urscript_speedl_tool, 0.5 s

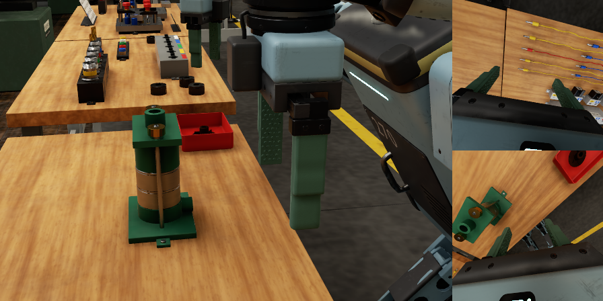R -43 241 1118, 0 100 0, 42 0 91, 70. L 46 189 419, 0 100 0, 13 0 -99, 110. Base. Camera 516, 0 37 93, 100 1 0

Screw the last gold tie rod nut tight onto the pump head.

halt
